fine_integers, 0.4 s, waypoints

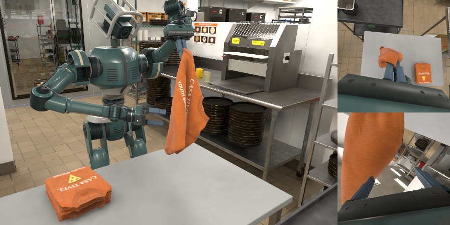R 485 19 265, 51 85 -10, -64 31 -70, 110. L 579 54 550, 49 -7 -87, -13 -99 1, 5. Base. Camera 1443 -591 675, -79 53 -32, 55 83 2
48451,1884,26505,-13164,10333,1851,11000,57877,5436,55049,29915,-1890,7917,476,0,0,0

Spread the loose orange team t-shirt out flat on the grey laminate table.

48972,316,21416,-8201,14157,3021,11000,57865,5434,55087,29908,-1871,7934,0,-12,-8,0
